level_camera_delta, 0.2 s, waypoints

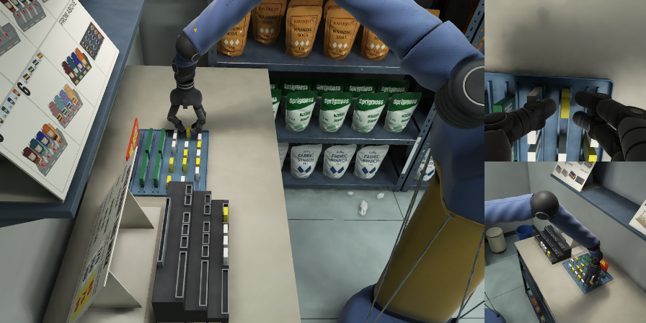R -155 981 1177, 0 100 1, 100 0 2, 22, tips 0 -23 177, 15 21 178, -15 22 178. Base. Camera 1037, 3 70 71, 100 -5 0

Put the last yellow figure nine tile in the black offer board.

R499501500500500500494t500504500i500496500m500495500 B500500500
